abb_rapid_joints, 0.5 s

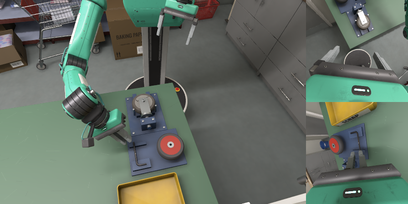R joints 47 21 -27 83 -118 93 26, 705 -148 87, 16 52 -84, 14 -86 -50, 13. L joints 169 5 -139 142 128 -15 -119, 364 41 259, 33 -23 -92, -44 -89 7, 110. Torso joints 654. Base. Camera 982 -71 673, -60 3 -80, 5 100 1
T_ROB_R: MoveAbsJ [47.1,21.5,-27.5,82.8,-117.7,93.0,25.6], vmax, fine, tool0;
T_ROB_R: g_MoveTo 12.8;
T_ROB_L: MoveAbsJ [169.5,5.1,-139.3,141.9,127.7,-14.7,-119.1], vmax, fine, tool0;
T_ROB_L: g_MoveTo 110.0;
Set_torso [653.7];
Set_base [0.0,0.0,0.0];

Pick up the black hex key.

T_ROB_R: MoveAbsJ [46.1,20.5,-28.8,81.2,-119.1,90.4,24.8], vmax, fine, tool0;
T_ROB_L: MoveAbsJ [169.4,5.1,-139.3,141.9,127.7,-14.8,-119.1], vmax, fine, tool0;
Set_base [0.1,0.1,0.0];
